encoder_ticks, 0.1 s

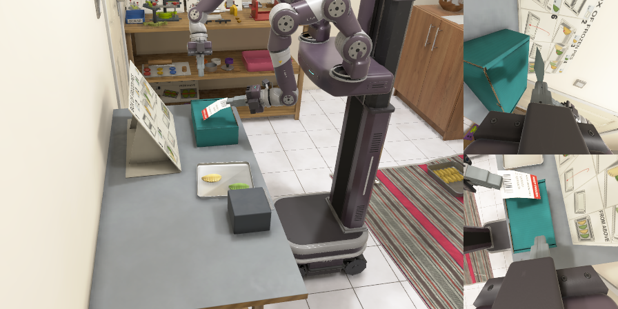R joints 0 57 -12 89 -144 -51 66, 555 -87 211, 1 46 -89, 100 0 1, 0. L joints -7 33 62 101 -13 -92 91, 465 87 164, 91 -34 -24, 25 -1 97, 0. Torso joints 781. Base. Camera 706 1503 888, -14 -82 -56, -99 17 1
2048,2701,1915,3056,410,1469,2794,0,1965,2427,2753,3192,1902,1003,3083,0,781,0,0,2048

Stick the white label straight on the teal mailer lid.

2048,2701,1915,3056,410,1469,2794,0,1809,2437,2729,3168,2052,1034,3133,0,781,0,0,2048
